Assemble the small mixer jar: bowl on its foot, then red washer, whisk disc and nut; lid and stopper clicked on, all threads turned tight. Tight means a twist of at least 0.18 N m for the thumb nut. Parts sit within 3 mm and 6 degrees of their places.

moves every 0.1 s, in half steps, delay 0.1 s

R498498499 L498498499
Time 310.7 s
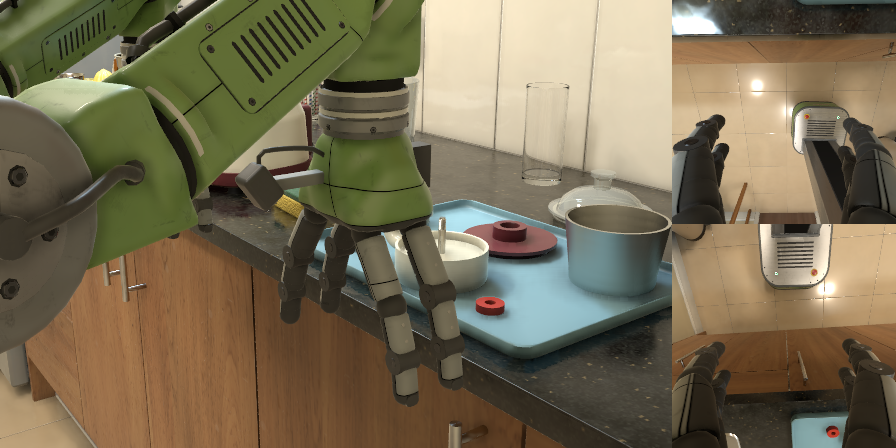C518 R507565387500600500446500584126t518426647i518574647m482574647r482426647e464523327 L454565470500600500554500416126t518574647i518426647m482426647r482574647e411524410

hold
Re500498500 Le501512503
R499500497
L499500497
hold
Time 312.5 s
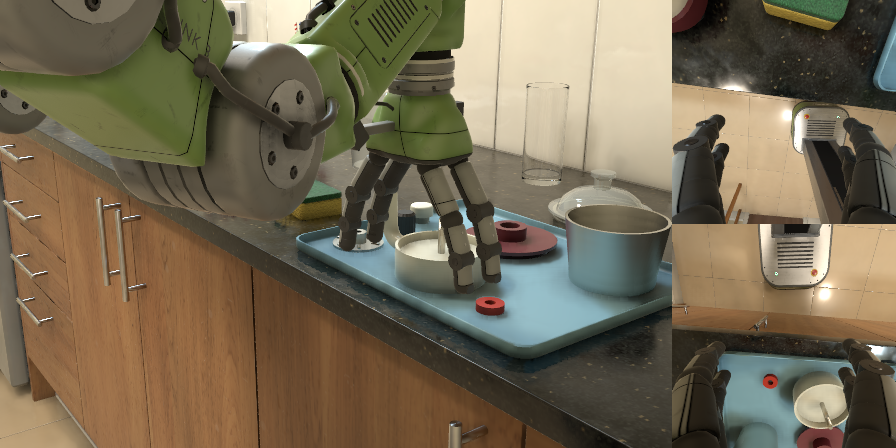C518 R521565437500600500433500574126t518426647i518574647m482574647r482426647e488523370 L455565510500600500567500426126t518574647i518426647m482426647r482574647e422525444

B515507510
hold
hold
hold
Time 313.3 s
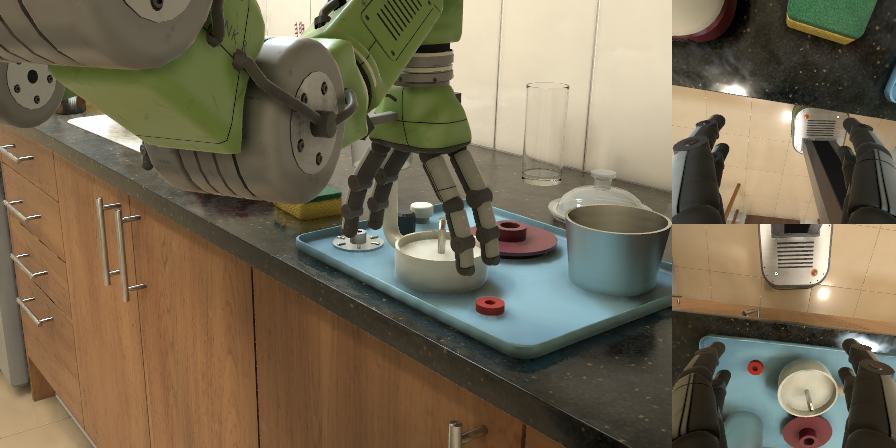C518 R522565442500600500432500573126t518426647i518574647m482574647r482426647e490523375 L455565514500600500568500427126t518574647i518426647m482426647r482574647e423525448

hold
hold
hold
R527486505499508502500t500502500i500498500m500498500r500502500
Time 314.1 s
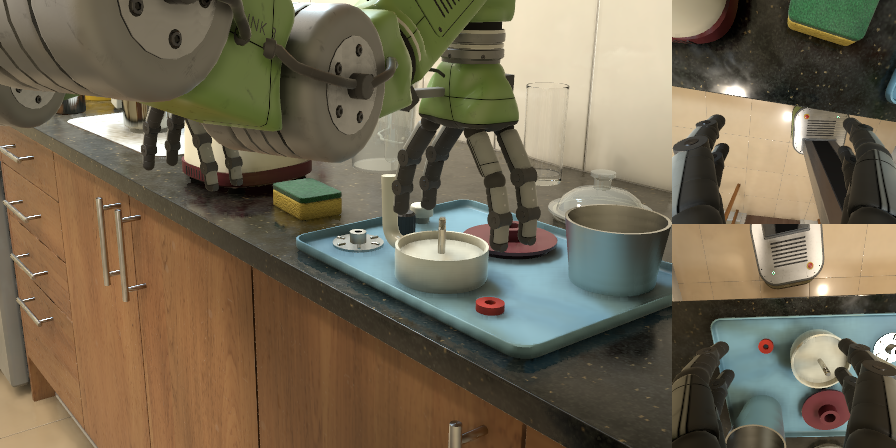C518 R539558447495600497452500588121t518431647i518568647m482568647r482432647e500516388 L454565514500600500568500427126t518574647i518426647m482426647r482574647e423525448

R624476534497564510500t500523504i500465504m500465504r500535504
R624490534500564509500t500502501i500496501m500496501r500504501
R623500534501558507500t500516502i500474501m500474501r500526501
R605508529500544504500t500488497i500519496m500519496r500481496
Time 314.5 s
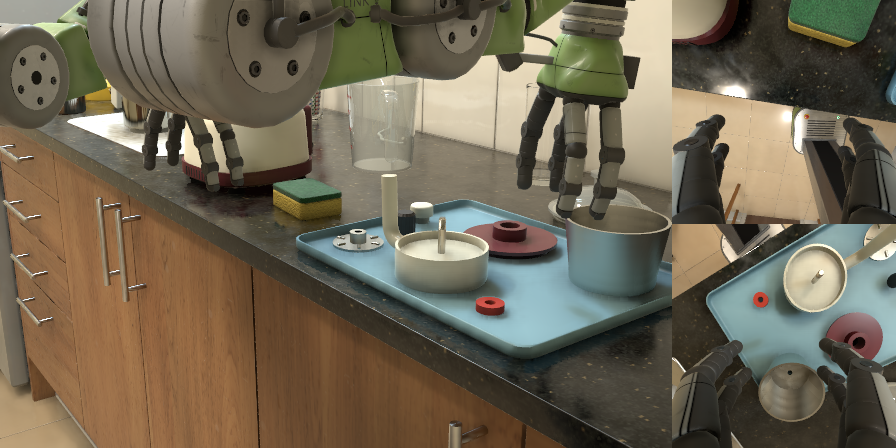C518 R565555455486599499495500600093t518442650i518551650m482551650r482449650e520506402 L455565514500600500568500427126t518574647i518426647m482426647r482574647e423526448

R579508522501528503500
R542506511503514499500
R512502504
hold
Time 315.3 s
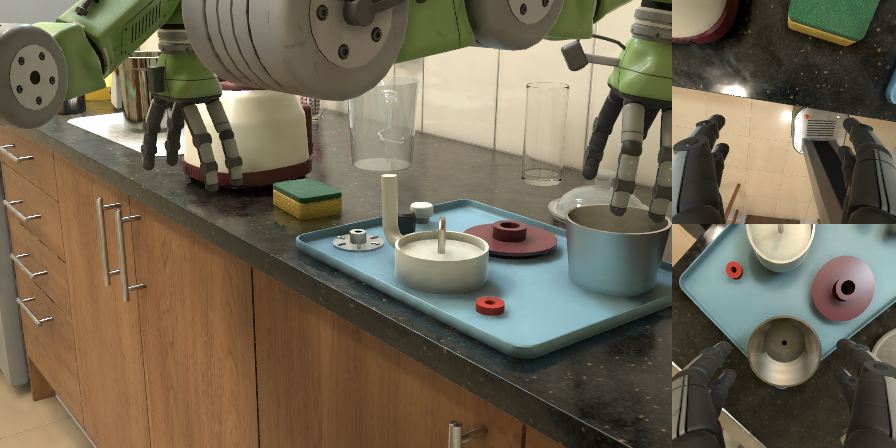C518 R576557458485599501508500600118t518433647i518567647m482567647r482433647e529504406 L455565514500600500568500427126t518574647i518426647m482426647r482574647e423526448

R493556501t500503500i500498500m500498500r500502500
R494556499t500505500i500495500m500495500r500505500
R496538498500500500500
R497520496t500503500i500496500m500496500r500504500
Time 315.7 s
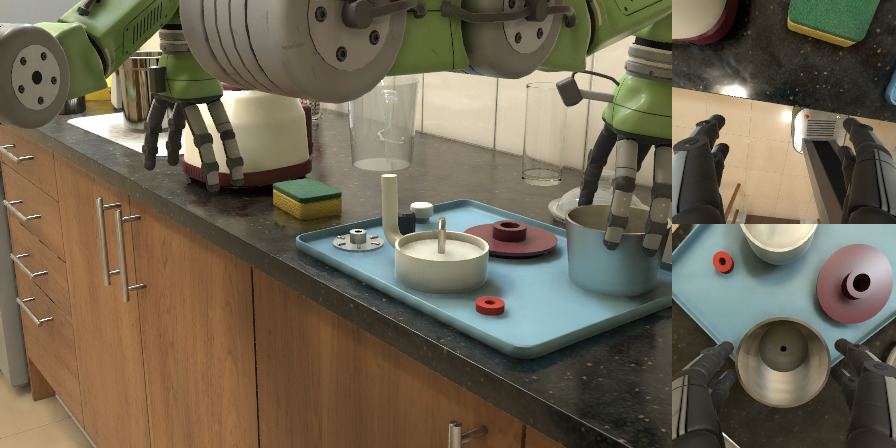C518 R575567459484599501508500600109t518438647i518563647m482563647r482437647e528510406 L455565514500600500568500427126t518574647i518426647m482426647r482574647e423526448

Ri500497500m500497500r500503500
Rt500501500
Ri500496500m500496500r500504500
Rt500507501i500487501m500487501r500513501
R498500499t500503500i500496500m500496500r500504500
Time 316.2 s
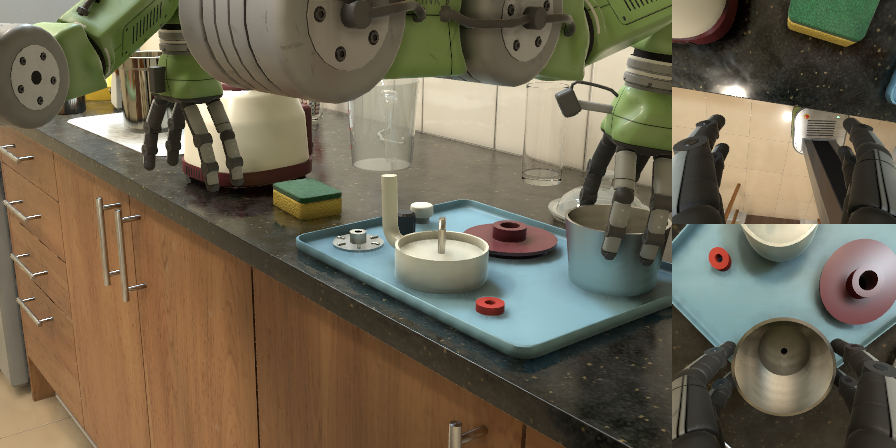C518 R575568459484599501508500600101t518440647i518557647m482557647r482443647e528510406 L455565514500600500568500427126t518574647i518426647m482426647r482574647e423526448

Rt500507500i500496500m500496500r500504500
Rt500499500i500497500m500497500r500504500
Rt500507500i500486500m500485500r500515500
Rt500513500i500475499m500475499r500525499
Rt500517500i500474499m500473499r500527499
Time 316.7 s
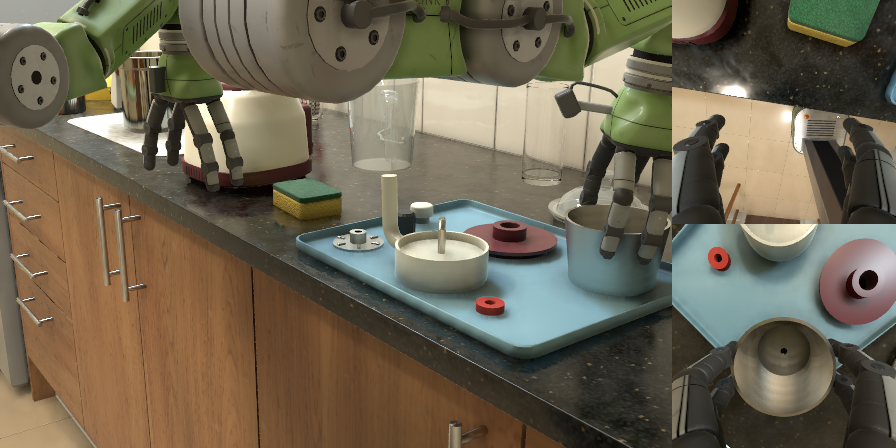C518 R575569459484599501508500600090t518446647i518552647m482552647r482447647e528510406 L455565514500600500568500427126t518574647i518426647m482426647r482574647e423526448

Rr500527499
Ri500474499r500527499
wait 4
R497496496
hold
hold
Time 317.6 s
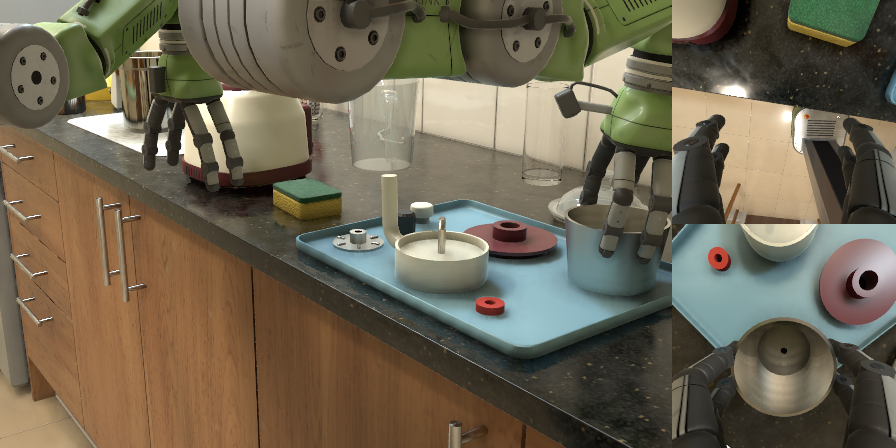C518 R575568458484599501508500600089t519447647i518552647m482552647r482448647e528510406 L455565514500600500568500427126t518574647i518426647m482426647r482574647e423526448

hold
R491480500
R479460500500506500500
R456446502500528500500
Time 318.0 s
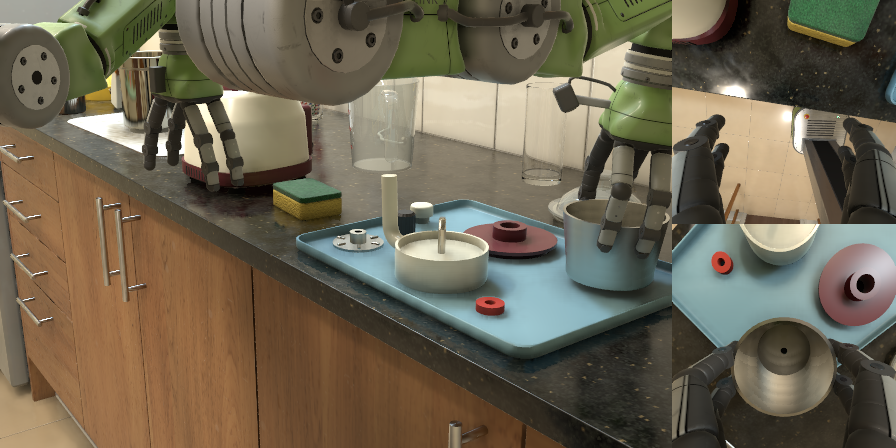C518 R573565459484599501510500600089t519447647i518552647m482552647r482448647e526508405 L455565514500600500568500427126t518574647i518426647m482426647r482574647e423526448

R431442502500554500500
R417444503500574500500e441488466 Le501502503
R411450505500586500500
R410454504502590501500e437506464
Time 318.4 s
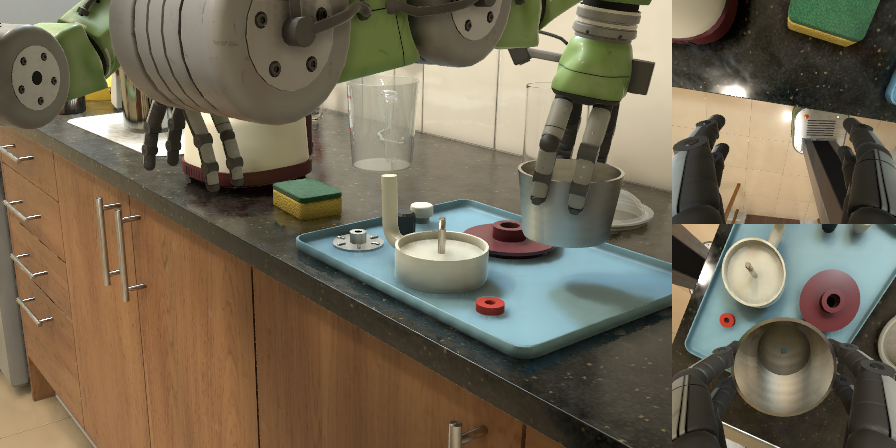C518 R558553460488599509556499583089t519447647i518552647m482552647r482448647e514505398 L454565514500600500568500427126t518574647i518426647m482426647r482574647e423526448

R410456504501588503500e443516467
R421462503501568503500e455516478
R439468504501546503500e470510489
R465482502499524502500e486508497
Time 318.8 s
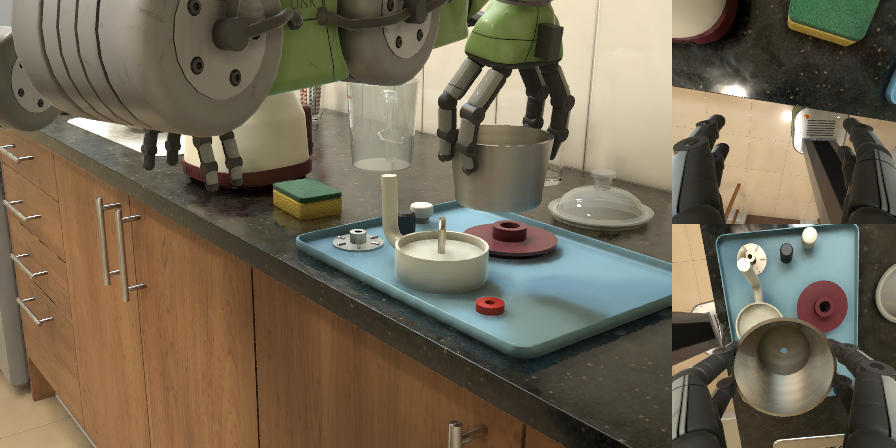C518 R541545461494599515589499546089t519447647i518552647m482552647r482448647e504509392 L454565514500600500568500427126t518574647i518426647m482426647r482574647e423526448

R487494500499508502500
hold
hold
hold
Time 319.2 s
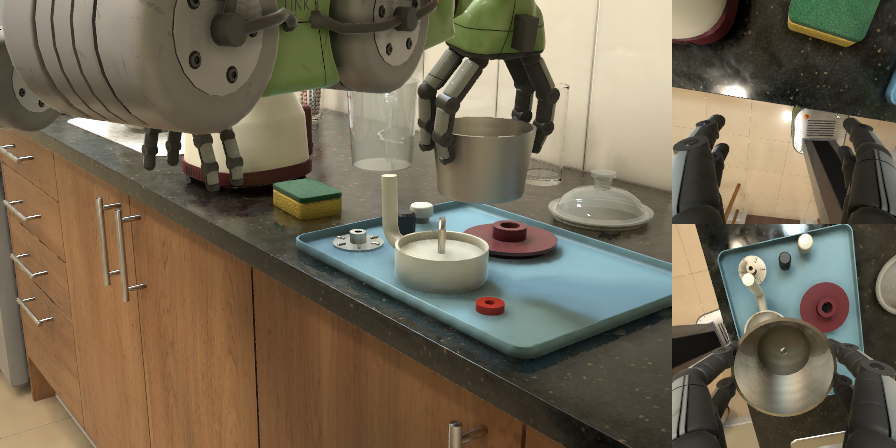C518 R540545461493599514591500542089t519447647i518552647m482552647r482448647e503509393 L455565514500600500568500427126t518574647i518426647m482426647r482574647e423526448

hold
R470506500
R446516503
R446528503
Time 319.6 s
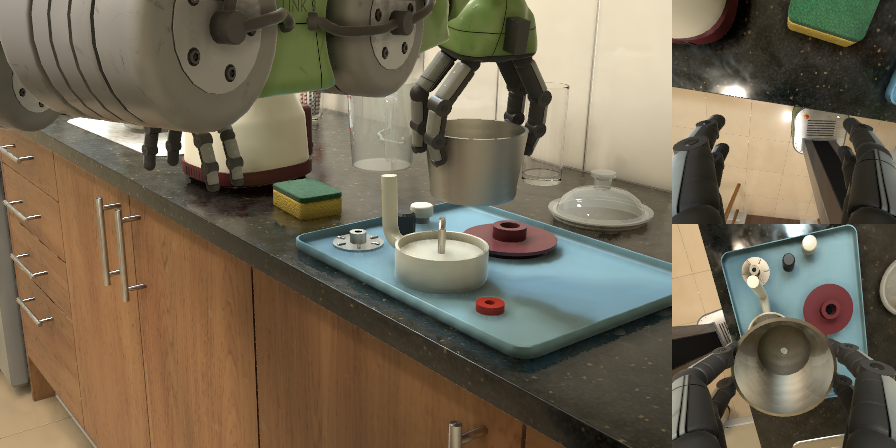C518 R535546462493599514591500542089t519447647i518552647m482552647r482448647e501511391 L455565514500600500568500427126t518574647i518426647m482426647r482574647e423526448

R463534501
R482536500
R496534500
R500532500
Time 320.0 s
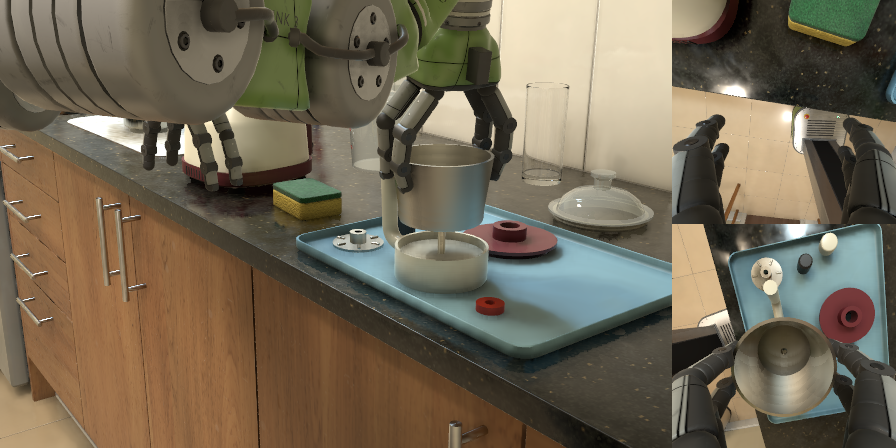C518 R530554462493599514591500542089t519447647i518552647m482552647r482448647e498516389 L454565514500600500568500427126t518574647i518426647m482426647r482574647e423526448

R499530497
R497530496
R499528497
R498516499
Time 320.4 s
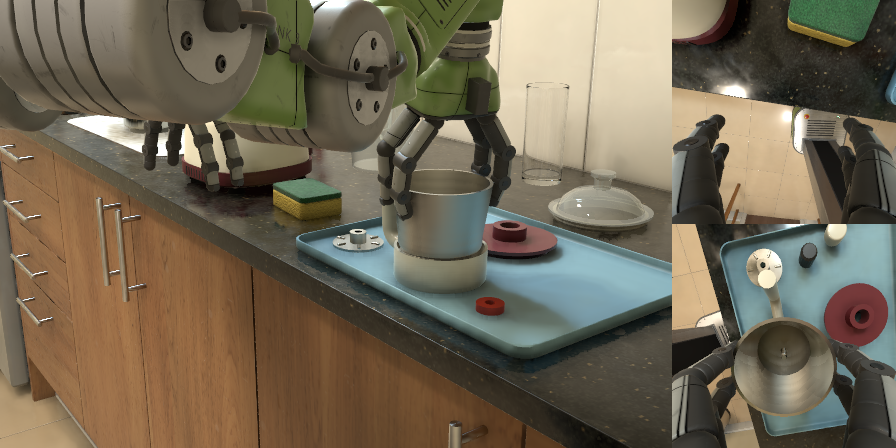C518 R530561462493599514591500542089t519447647i518552647m482552647r482448647e498519388 L455565514500600500568500427126t518574647i518426647m482426647r482574647e423526448

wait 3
Rt500508501i500485500m500485500r500515500
Rt500501500i500499500m500499500r500501500
Rt500499500i500501500m500501500r500499500
R499500497t500499500i500501500m500501500r500499500
Rt500498500i500501500m500501500r500498500
Rt500498500i500502500m500502500r500497500
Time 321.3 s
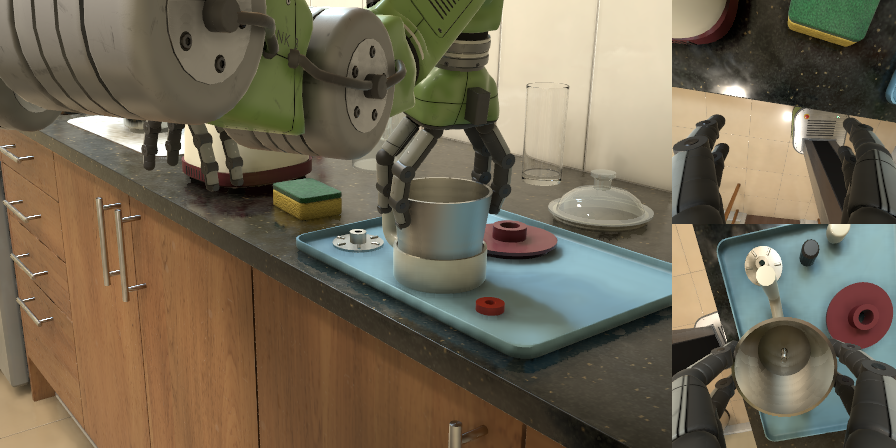C518 R530562462493599514591500542095t519444647i518555647m482555647r482445647e498519388 L455565514500600500568500427126t518574647i518426647m482426647r482574647e423526448

R499498497t500494500i500506500m500506500r500493500
Ri500506500m500506500r500494500
Rr500496500
Rt500499500
hold
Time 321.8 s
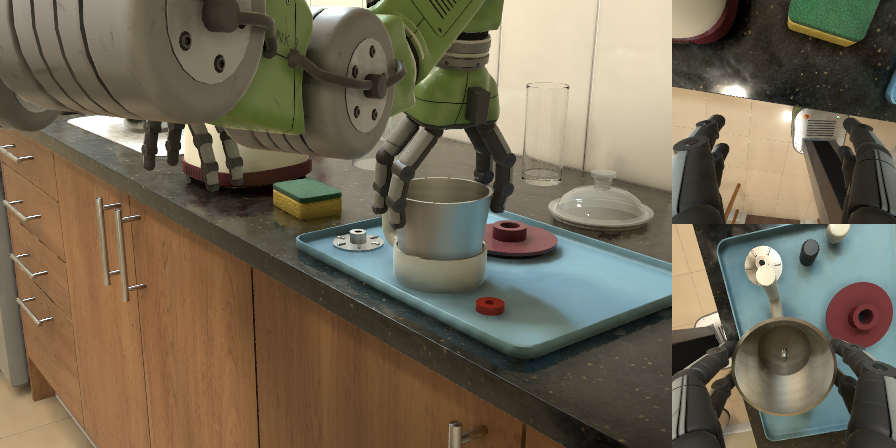C518 R530562462493599514591500542106t519439647i518560647m482561647r482439647e498519388 L455565514500600500568500427126t518574647i518426647m482426647r482574647e423526448

hold
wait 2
R502476492t500497500i500504500m500503500r500497500
R508454481t500504500i500499500m500498500r500502500e503490499
R520456450504502502500t500510500i500492500m500492500r500508500e499500477
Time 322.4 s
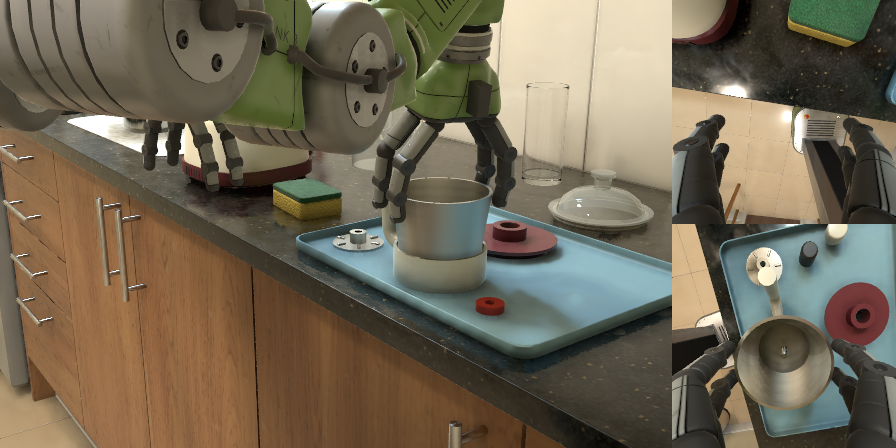C518 R530557461493599514591500543109t519438647i518562647m482562647r482438647e498518388 L455565514500600500568500427126t518574647i518426647m482426647r482574647e423526448

R532474422507506504500t500513500i500489500m500489500r500511500e490506454
R534508414511508506500t500509500i500489500m500489500r500511500
R530540423511508506500t500505500i500489500m500489500r500511500
R518558453507506504500t500503500i500489500m500489500r500511500
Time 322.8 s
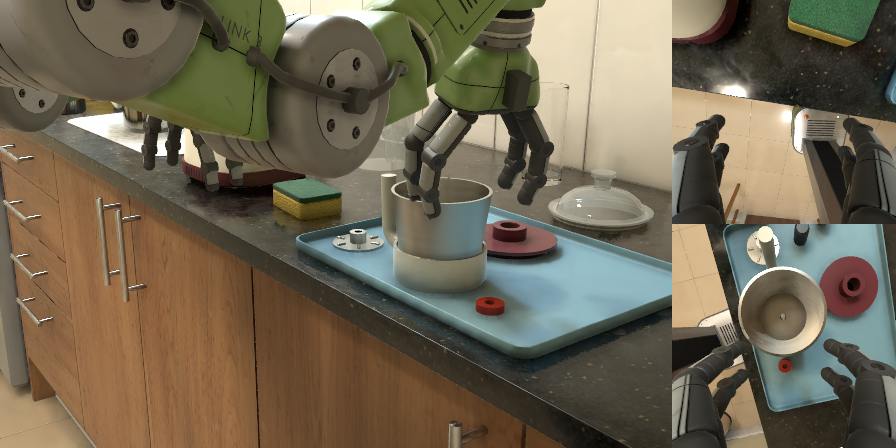C518 R537558445491597522592500538083t519451647i518550647m482549647r482451647e494522377 L454564514500600500568500427126t518574647i518426647m482426647r482574647e423526448

R508556481504504502500t500504500i500489500m500489500r500512500
R502536496t500506500i500489500m500489500r500512500
Rt500508500i500488500m500488500r500512500
R498500499501500498500t500508500i500488500m500488500r500512500
